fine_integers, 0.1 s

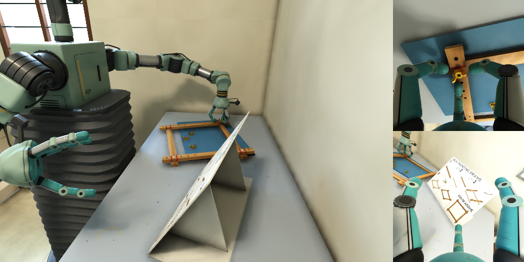R 295 -396 244, 86 50 -7, 50 -86 -4, 142, tips 0 -82 147, 71 41 147, -71 41 147. L 603 394 39, 0 0 -100, 58 -81 0, 42, tips 0 29 133, 25 -15 133, -25 -15 133. Base. Camera 583 -795 500, -9 91 -41, 99 11 1
29457,-39569,24366,-19929,-4972,-18351,14210,0,-8183,14668,7070,4080,14674,-7070,4080,14674,60336,39410,3896,29910,9589,7,4198,0,2900,13272,2483,-1458,13259,-2522,-1465,13268,0,0,0

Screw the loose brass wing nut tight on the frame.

29438,-39571,24372,-19921,-4977,-18362,14210,0,-8180,14669,7068,4079,14675,-7068,4079,14675,60263,39295,3847,25172,18806,-5,4184,0,2839,13310,2470,-1421,13249,-2535,-1428,13258,-5,15,4
